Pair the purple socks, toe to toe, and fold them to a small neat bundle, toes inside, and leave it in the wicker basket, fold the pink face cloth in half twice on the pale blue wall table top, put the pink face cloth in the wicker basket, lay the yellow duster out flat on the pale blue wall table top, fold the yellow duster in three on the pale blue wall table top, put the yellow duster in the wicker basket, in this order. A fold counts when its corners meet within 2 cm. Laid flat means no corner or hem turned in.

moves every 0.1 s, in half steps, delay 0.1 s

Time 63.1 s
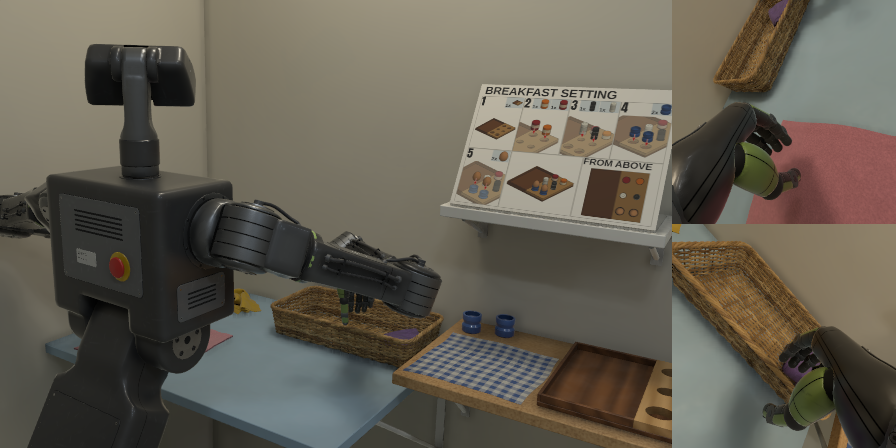C515 R510654620502600504526496596057t515511624i521582626m504583625r487583622l472585609e536604525 L406666651500600499403500477030t515475624i521431625m504431625r487430622l473428609e321595608

R404514453493478502500 L513500506500486500500
R403516458496480502500 L517500511500482500500
R405516459499480501500 L522500512500478500500
R403518458500480500500 L522500512501478501500
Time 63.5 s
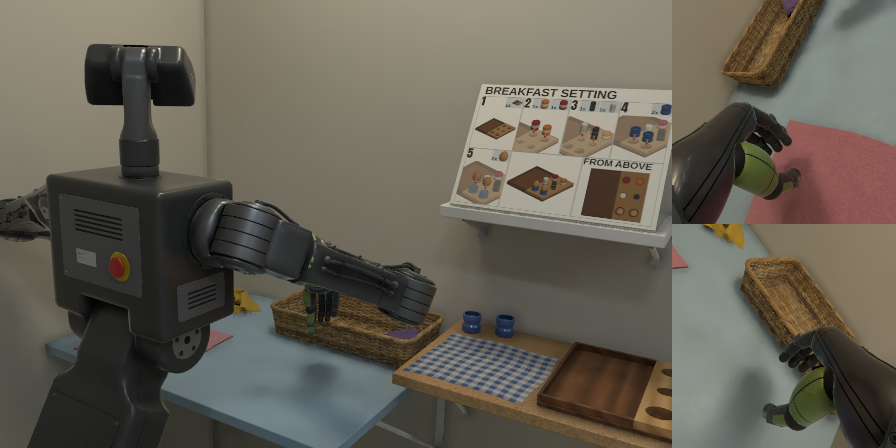C515 R489657611500600500511500599057t515511624i521582626m504583625r487583622l472585609e534607525 L409666653501600499406500466030t515475624i521431625m504431625r487430622l473428609e322597609

R403516458500482500500e478522518 L522500512501478501500
R403516458499482501500e474522522 L522500512500478500500
R405516459500480500500e468528523 L522500512500478500500
R403518458501480501500e464530524 L522500512503478500500
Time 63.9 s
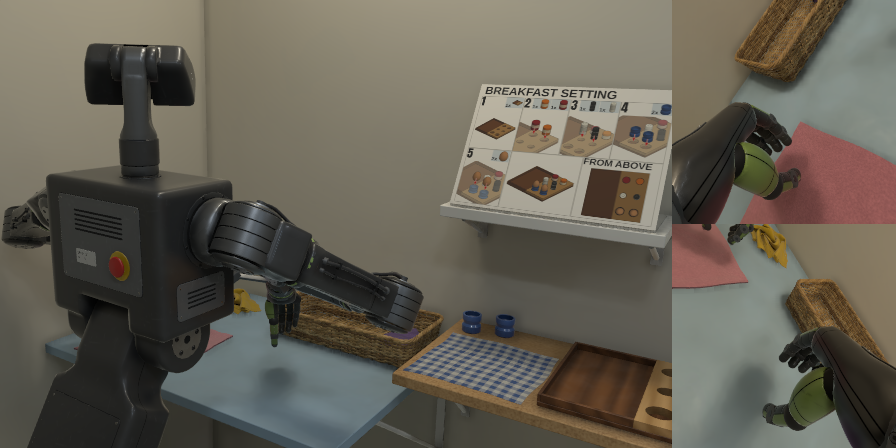C515 R467661602500600499497501600057t515511624i521582626m504583625r487583622l472585609e529613529 L414667656500600499413500450030t515475624i521431625m504431625r487430622l473428609e326601611

R403518458500480500500 L522500512501478501500
R403516461499480501500 L520502510500478500500
R402516465501482501500 L520502510500478500500
R400516479501482501500 L519504506499482501500
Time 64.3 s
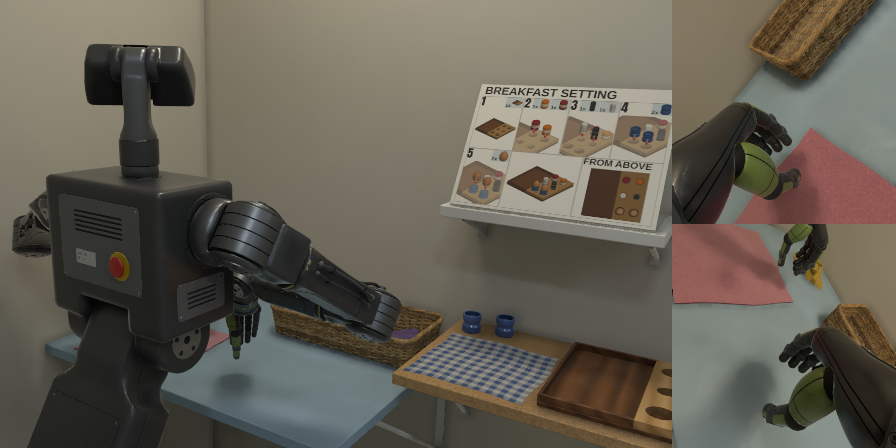C515 R445665594500600500482500598057t515511624i521582626m504583625r487583622l472585609e520620535 L419667659500600500423500436030t515475624i521431625m504431625r487430622l473428609e330606612

R399516498501484501500e433522544 L520504502500486503500
R405514521504486501500e427514547 L514506497499490504500
R408510538506488503500e424510545 L511510491496494504500
R410510548507490504500e421512536 L511510488496498504500
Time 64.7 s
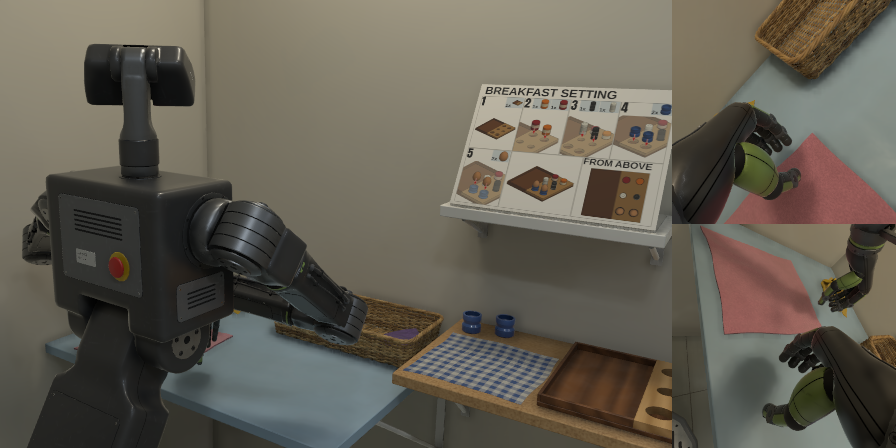C515 R423669597499600502470498595057t515511624i521582626m504583625r487583622l472585609e505625544 L422669660498600498430497429030t515475624i521431625m504431625r487430622l473428609e335611613

R412510552507490504500e418512531 L511510485496500504500
R413508554507490504500e416504529 L511510485496498504500
R415510552507490504500e416496529 L509512487496498504500
R427518544509492502500e427496520 L508520488496498504500
